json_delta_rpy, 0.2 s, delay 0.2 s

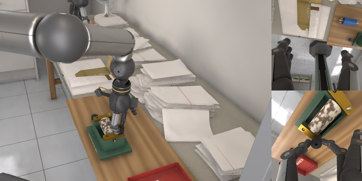R 512 -346 112, -1 -1 -100, 74 67 -1, 24, tips 0 -23 144, 23 94 137, 0 18 146, -23 95 136. L 544 133 321, 0 0 -100, 0 -100 0, 126, tips 0 76 145, 23 -74 147, 0 -74 147, -23 -74 147. Base. Camera 174 -1005 726, 43 73 -53, 88 -48 6

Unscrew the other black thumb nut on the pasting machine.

{"right": {"position": {"x": 0.5, "y": -0.8, "z": -0.1}, "rotation": {"roll": 0.3, "pitch": -0.3, "yaw": 24.8}, "grip": 0.07, "index": {"index_x": 0.0, "index_y": -4.8, "index_z": 3.0}, "ring": {"ring_x": 0.0, "ring_y": -3.5, "ring_z": 1.2}}, "left": {"position": {"x": -0.1, "y": -0.3, "z": 0.1}}, "base": {"forward": -0.2, "left": 0.0, "turn_left": 0.0}}
